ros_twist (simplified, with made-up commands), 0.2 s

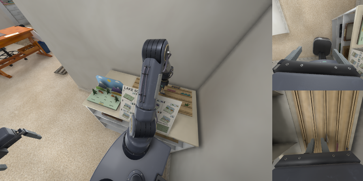R 102 -618 953, 0 0 -100, 21 -98 0, 22. L 420 150 1153, 0 0 -100, 0 -100 0, 110. Base. Head -58 52. Camera 12 -66 1589, 33 -52 -79, -85 -53 0

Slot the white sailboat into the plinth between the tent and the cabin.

right_twist: {linear: {x: -0.092, y: -0.053, z: -0.034}, angular: {x: 0.00, y: 0.00, z: 0.00}}
right_gripper: {position: 0.022}
left_twist: {linear: {x: -0.001, y: -0.002, z: 0.000}, angular: {x: 0.00, y: 0.00, z: 0.00}}
left_gripper: {position: 0.110}
cmd_vel: {linear: {x: 0.000, y: 0.000}, angular: {z: 0.00}}
head: {pan: 0.00, tilt: 0.00}
